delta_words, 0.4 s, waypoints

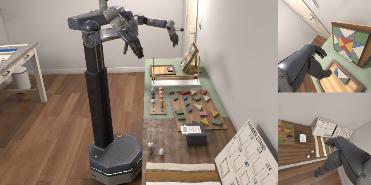R -52 470 1380, 3 100 -2, 80 -3 -60, 96, tips 15 -12 123, 21 106 124, 4 106 125, -13 107 122, -28 104 102. L 303 747 2396, 0 100 1, -39 1 -92, 50, tips 15 -14 125, 23 -79 125, 7 -79 125, -10 -40 66, -22 -39 59. Base. Camera 1009, -2 46 89, 100 4 0

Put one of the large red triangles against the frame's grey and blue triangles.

R right 1 down 1t500500500 L right 71 down 10 near 45 cw 24 open 1t500500500i500500500m500500500r500500500l500500500 B500500500
